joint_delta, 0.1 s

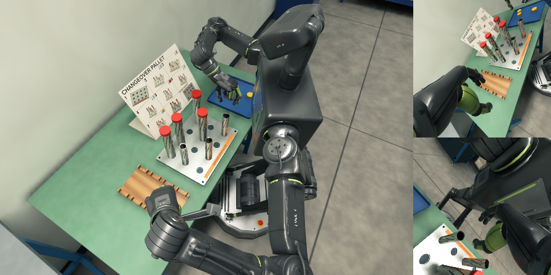R joints 87 48 -73 131 139 -85 -83, 202 -104 262, -6 22 -97, -97 22 11, 45, tips 15 17 124, 24 77 125, 7 77 125, -10 40 66, -22 39 60. L joints 59 88 -30 102 123 -92 -43, 353 388 336, 0 0 -100, -42 91 -1, 52, tips 15 -14 124, 24 -80 125, 6 -80 125, -10 -40 66, -22 -39 59. Torso joints 448. Base. Camera 242 568 977, 4 -55 -83, -100 -7 0

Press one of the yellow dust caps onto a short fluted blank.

R501500501505500503504499t500499501i500500500m500500500r500500500l501500499 L498508499503506504497501t500500499i500500500m501500501r500500500l500500500 B494502490
